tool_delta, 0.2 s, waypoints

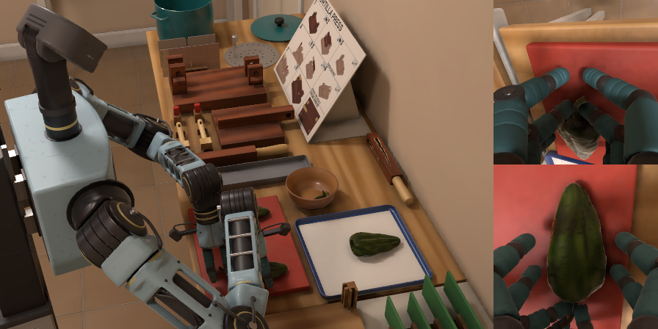R -8 1161 1116, 15 98 15, 17 13 -98, 74, tips 18 -45 131, 19 45 131, -19 45 131, -19 -45 131. L -88 1160 1107, 14 96 -26, -11 27 96, 12, tips 19 14 131, 19 -14 131, -19 -8 131, -19 9 131. Base. Camera 1201, -2 61 79, 100 3 0

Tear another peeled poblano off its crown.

R500500500500500500501t500500500i500500500m500501500r500499500 L500500500500500500499t500500500i500500500m500513494r500487494 B500500500
